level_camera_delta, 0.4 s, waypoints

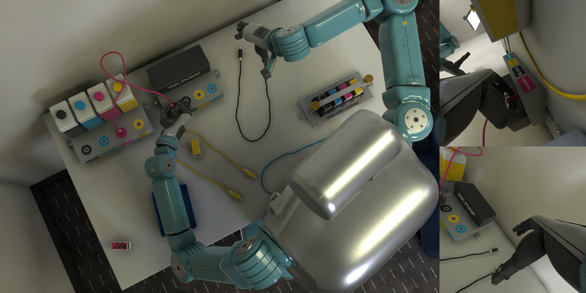R 89 1216 505, 0 100 0, -67 0 74, 96, tips 15 -12 123, 21 106 124, 4 106 125. L -153 1348 386, -41 38 83, -89 6 -46, 1, tips 14 -36 105, 18 -57 108, 7 -45 63. Base. Camera 1407, 0 98 18, 100 0 0

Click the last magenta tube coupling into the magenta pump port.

R499500500t500500500 L502496499499500500499t507476483i506524481m500500500 B500500500
